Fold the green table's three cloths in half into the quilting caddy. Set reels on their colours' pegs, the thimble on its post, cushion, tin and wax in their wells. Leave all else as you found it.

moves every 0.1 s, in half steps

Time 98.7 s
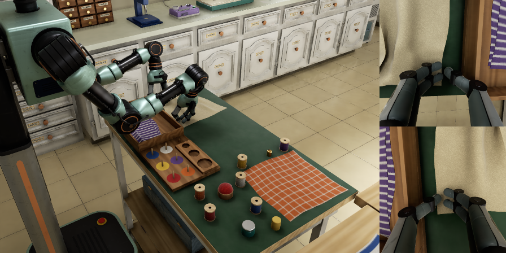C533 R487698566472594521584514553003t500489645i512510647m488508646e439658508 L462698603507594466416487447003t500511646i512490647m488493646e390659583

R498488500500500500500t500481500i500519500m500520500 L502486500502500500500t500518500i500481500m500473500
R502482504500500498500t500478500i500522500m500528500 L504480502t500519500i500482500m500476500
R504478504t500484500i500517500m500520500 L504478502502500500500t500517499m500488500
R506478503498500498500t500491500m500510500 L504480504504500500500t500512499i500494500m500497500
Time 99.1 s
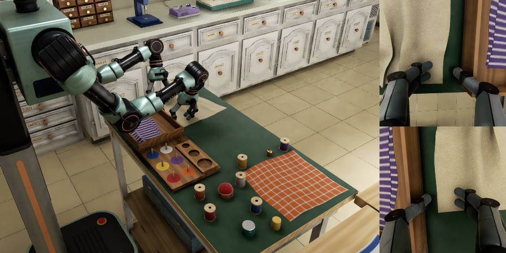C533 R487695567472594520584514553048t500467646i512531647m488533646e440657509 L463695603507594467416488447044t500531646i512472647m488468646e391658583

R509480505498500496500t500496500 L509482505504500502500t500503500
R511484507497500494500 L513484509506500501500t500498500m500501500
R515486508495500495500 L515484510506500501500t500496500
R519486510495500495500 L518486512506500501500t500497500
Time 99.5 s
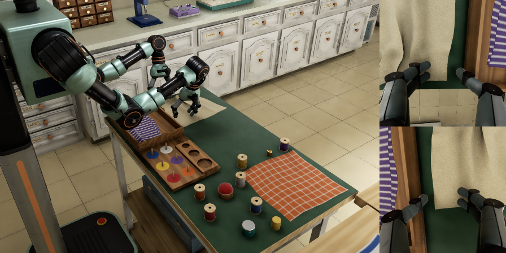C533 R490692568475595518584512553055t500463645i512535647m488535646e442655512 L466691605506595471416489447047t500533645i512470647m488469646e395655584

R521486512495498495500 L522486516508502501500
R525488511495498493500 L524488517510502501500
R526490513495500491500 L524490517510500501500
R526490513495500491500 L524492515510500503500
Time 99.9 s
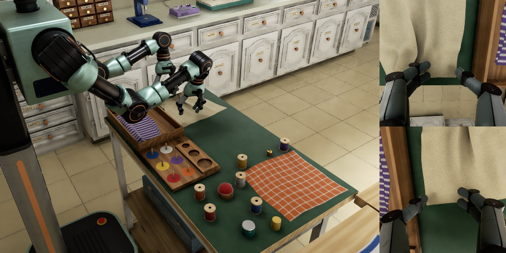C533 R496690571480597514584510553055t500463645i512535647m488535646e446651516 L471689609505597477416492447045t500532645i512470647m488469646e400651586

R524492513495500491500 L524492515510500503500
R522494514495500491500 L524494515510500501500
R522494514495498491500 L524494515510500501500
R522494514493498491500 L524496513512500503500
